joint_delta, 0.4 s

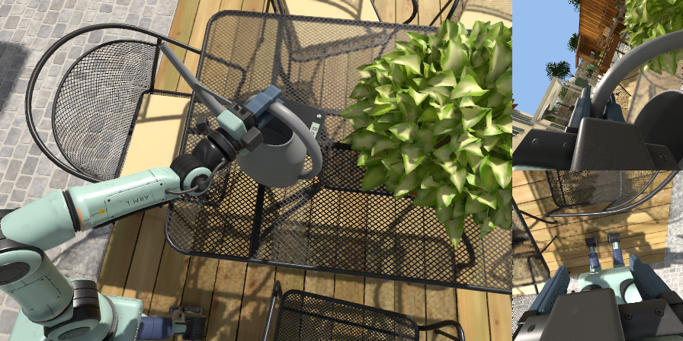R joints -46 24 5 55 -24 109 43, 297 15 1103, 0 0 -100, 0 -100 0, 94. L joints 27 -10 -11 105 -159 32 75, 311 635 1133, 60 80 3, 21 -12 -97, 23. Torso joints 201. Camera 333 284 1696, -6 33 -94, 99 14 -1

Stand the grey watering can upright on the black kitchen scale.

R501497500504501498500500 L320495327471453473500477
